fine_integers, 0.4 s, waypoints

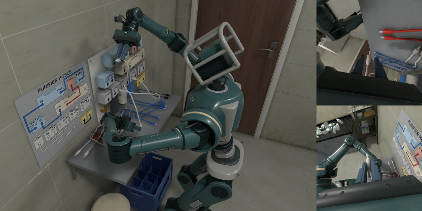R 436 123 1367, 0 73 -69, 100 -1 -1, 13. L 400 73 953, -36 -68 -63, 93 -30 -22, 28. Base. Camera -62 955 1763, 30 -78 -56, -93 -37 1
43601,12323,136743,-17516,-17268,-7462,1270,39987,7303,95304,19983,16214,-11234,2756,0,0,0

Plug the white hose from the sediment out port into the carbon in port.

43596,12341,136750,-17519,-17272,-7458,0,39106,4739,95075,20002,16173,-11156,2756,-3,0,0
